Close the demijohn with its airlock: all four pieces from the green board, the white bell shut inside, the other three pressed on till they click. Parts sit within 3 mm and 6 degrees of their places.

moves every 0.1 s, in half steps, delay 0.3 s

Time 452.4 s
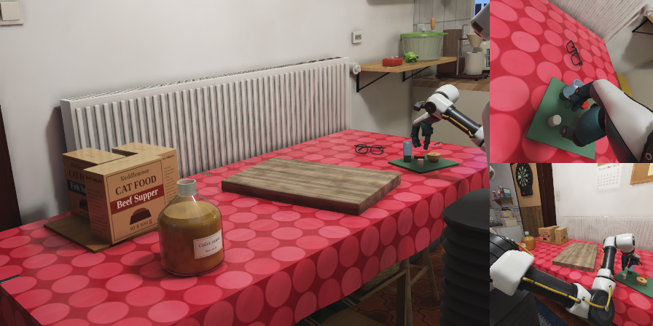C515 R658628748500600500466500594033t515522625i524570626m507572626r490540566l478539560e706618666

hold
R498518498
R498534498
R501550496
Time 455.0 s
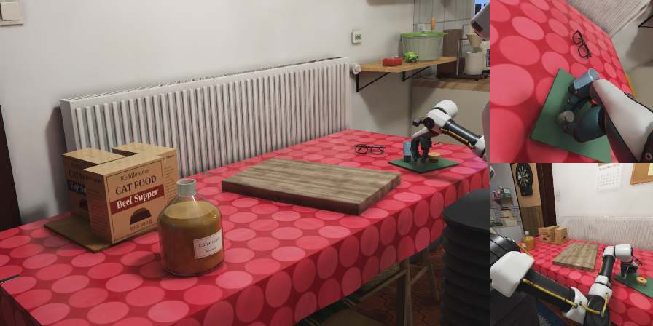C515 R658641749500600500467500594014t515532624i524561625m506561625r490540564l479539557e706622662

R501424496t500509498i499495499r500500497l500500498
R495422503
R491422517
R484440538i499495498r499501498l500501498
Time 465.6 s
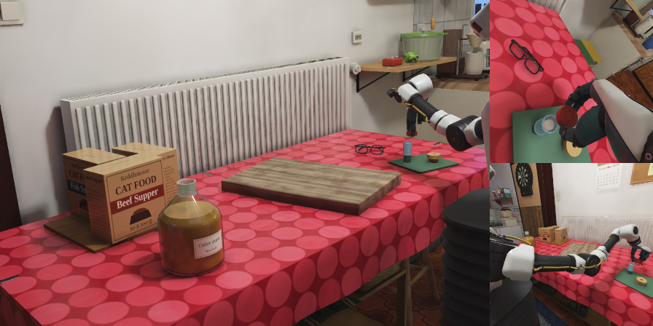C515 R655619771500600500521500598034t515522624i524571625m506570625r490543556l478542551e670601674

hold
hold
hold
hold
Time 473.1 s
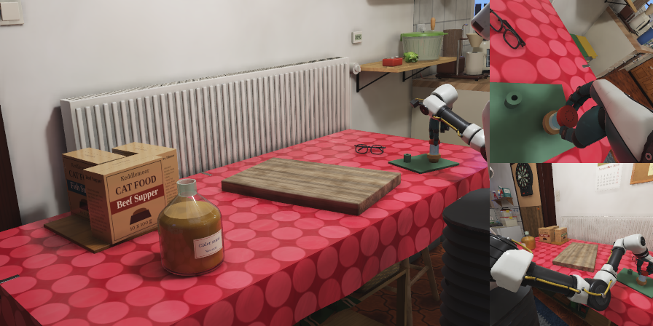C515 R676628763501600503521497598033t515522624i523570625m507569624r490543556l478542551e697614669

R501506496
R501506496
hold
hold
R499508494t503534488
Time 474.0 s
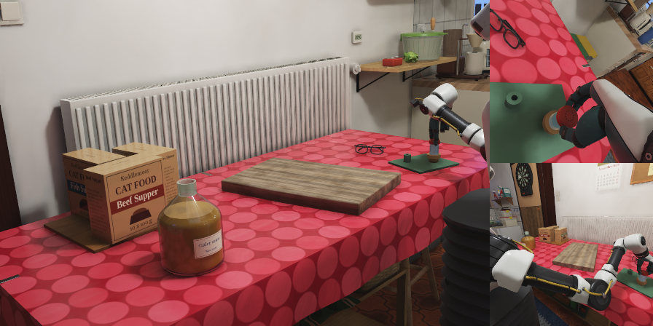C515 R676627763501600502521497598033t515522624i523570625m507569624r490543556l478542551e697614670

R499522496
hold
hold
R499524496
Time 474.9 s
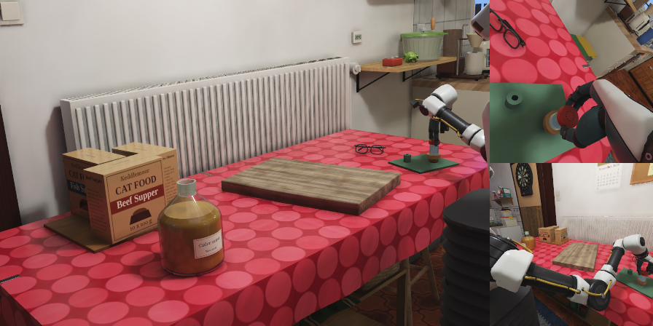C515 R676628763502600503521496598033t514522624i524570625m506570624r490543556l478542551e697615669

R499468496
R496434497
R495404495
R482392487
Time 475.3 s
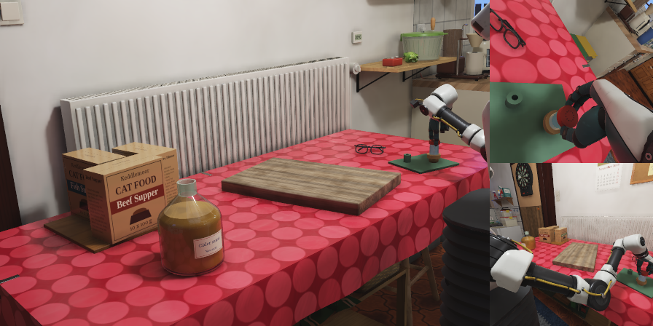C515 R676627763502600502521498598033t513522624i524570625m506570625r490543556l478542551e697615669

R463396480
R437412474500494500500
R416428467498490500500
R403444459498488500500
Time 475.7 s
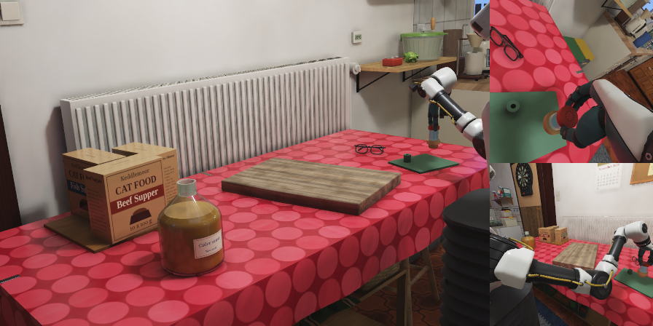C515 R673610763501600502521498598033t513522624i524570625m506570625r490543556l478542551e692608673

R399452456498490500500
R397458456498490500500
R397458456498490502500
R397460456500490502500
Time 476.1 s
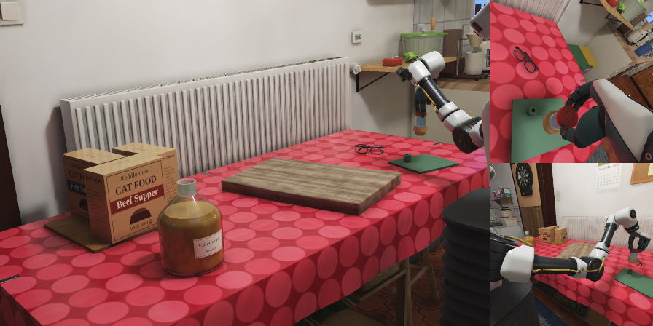C515 R657597757501600501515499599033t513522624i524570625m506570625r490543556l478542551e676602675

R397460456500490502500
R396460456498490500500
R397460456498492500500
R397458456500492500500
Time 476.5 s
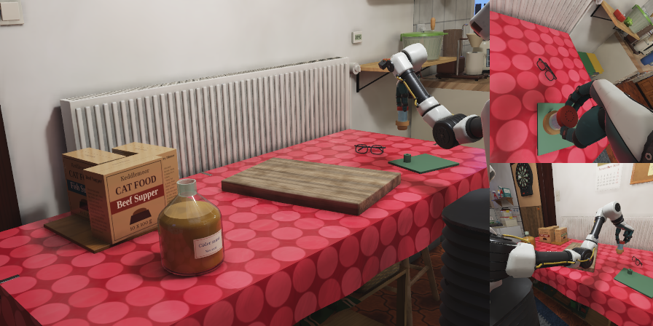C515 R638589749501600501509499600033t513522624i524570625m506570625r490543556l478542551e659598672

R397460456500490502500
R397458456500490502500
R397460458498490500500
R397458458500490500500
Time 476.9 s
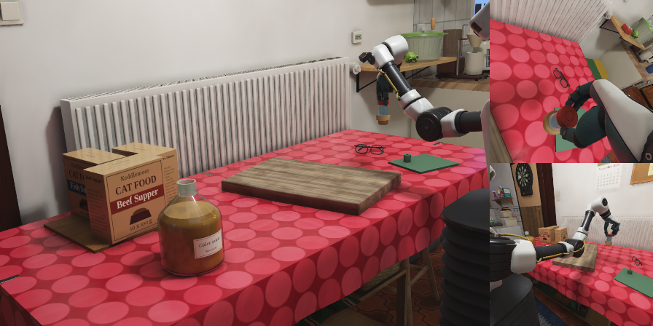C515 R618581741501600500503500600033t513522624i524570625m506570625r490543556l478542551e644590666

R397460456500490502500
R411464460500492502500
R424470466500494502500
R441476473500494500500
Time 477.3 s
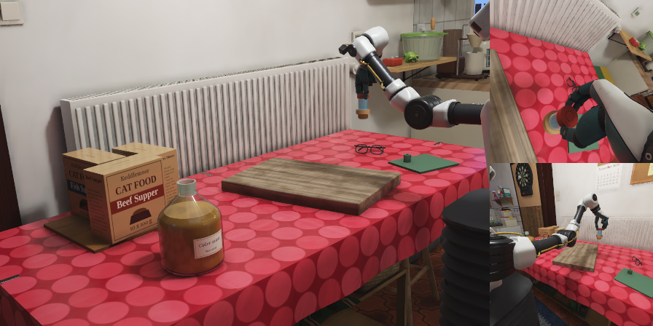C515 R598573733501600499496501600033t513522624i524570625m506570625r490543556l478542551e632578659

R457482479
R478490486
hold
R501502496500500502500
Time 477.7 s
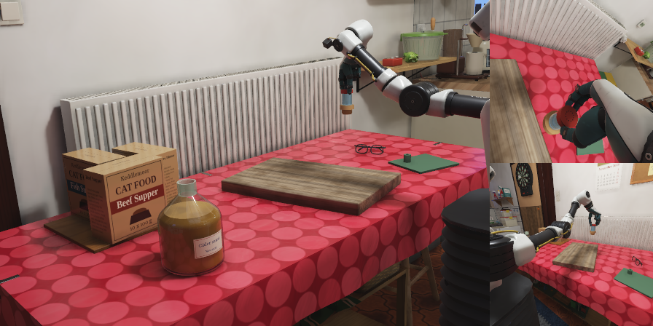C515 R584567727501600498492502600033t513522624i524570625m506570625r490543556l478542551e626567653

hold
hold
hold
B500502504
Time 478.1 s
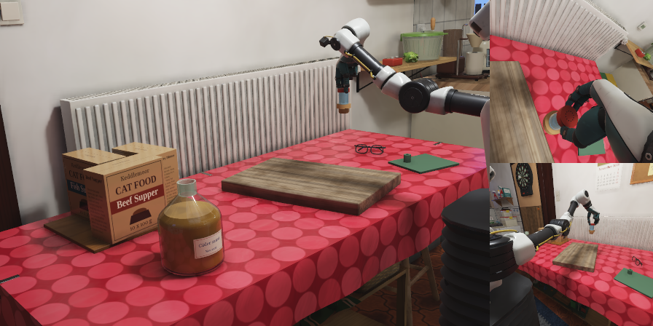C515 R582566727500600498491502600033t513522624i524570625m506570625r490543556l478542551e625564652

B501507513
B502513525
B502520537
B503527548
B503532559
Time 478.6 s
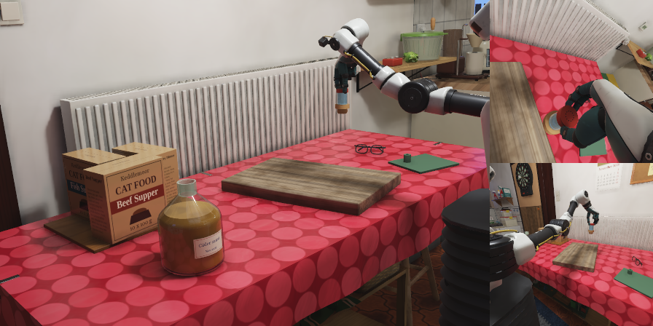C515 R579566725499600498490502599033t513522624i524570625m506570625r490543556l478542551e623564651

B503536567
B503540575
B504543579
B503544581
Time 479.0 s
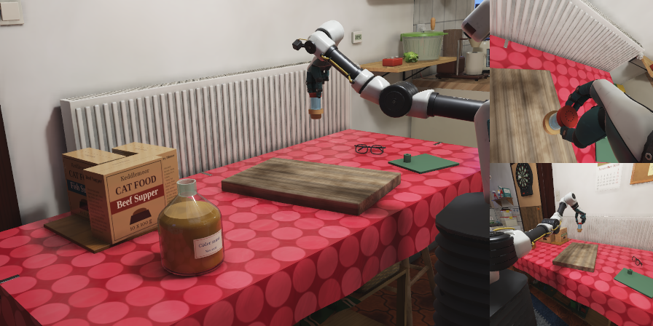C515 R550566705500600498477502597033t513522624i524570625m506570625r490543556l478542551e604564637

B503545582
B503544582
B503543580
Rt505535488i498483496m499484494 B503540575
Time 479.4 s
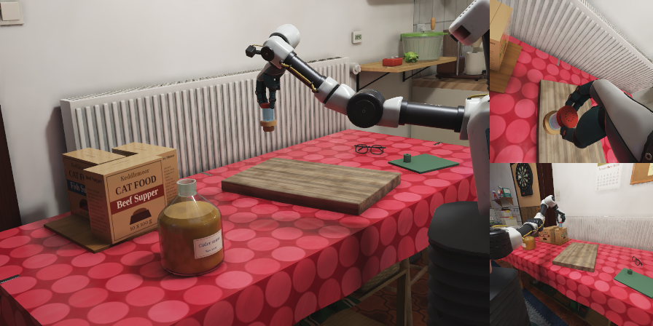C515 R508567664501600498457502590033t513522624i524570625m506570625r490543556l478542551e576564610

B503537569
B503532560
B503527551
B502521540
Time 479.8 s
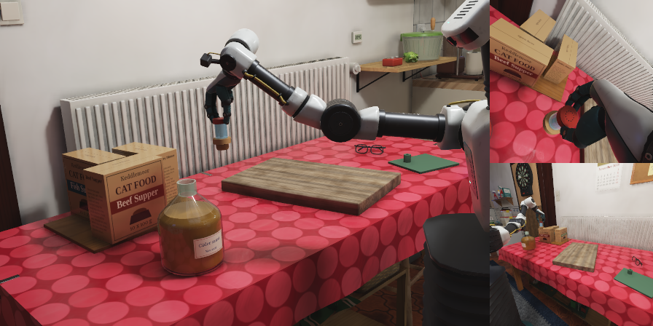C515 R475566613501600498437502578033t514522624i524570625m506570625r490543556l478542551e553564575

B502515528
B501509515
hold
hold
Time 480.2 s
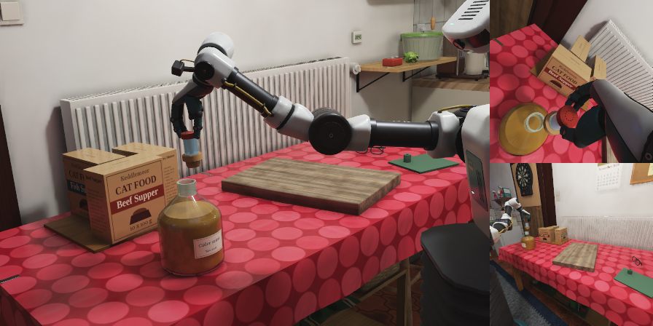C515 R460566575501600499426502568033t514522624i524571625m505570625r490543556l478542551e543564550

hold
hold
hold
hold
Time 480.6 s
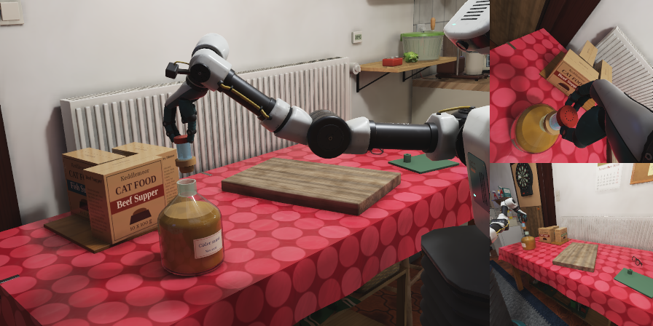C515 R459566569501600499425502566033t514522624i524571625m505570625r490543556l478542551e542564545

hold
hold
hold
R503508505501500504500
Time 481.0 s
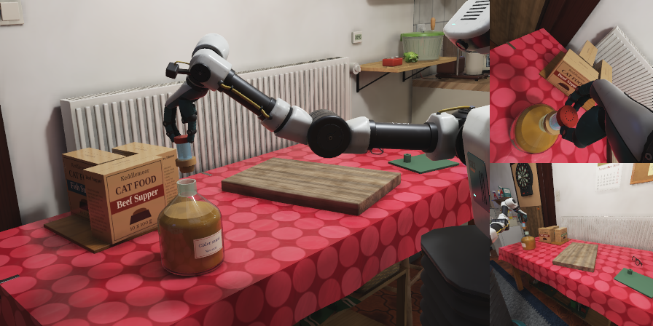C515 R458566569501600499425502566033t514522624i524571625m505570625r490543556l478542551e542564545

R502516512505500509500
R502522516504500511500
R502516514505500509500t503534488i497482495m500484494
R505508507
hold
